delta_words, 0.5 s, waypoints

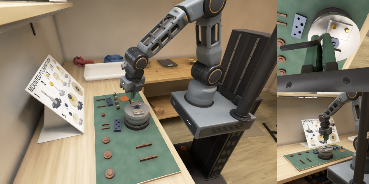R -28 363 563, -13 98 17, 79 0 62, 5. Base. Camera 526, 1 52 85, 100 -2 0

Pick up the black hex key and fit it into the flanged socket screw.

R right 53 up 7 near 35 tipaway 15 ccw 6 tipleft 13 close 4 B500500500
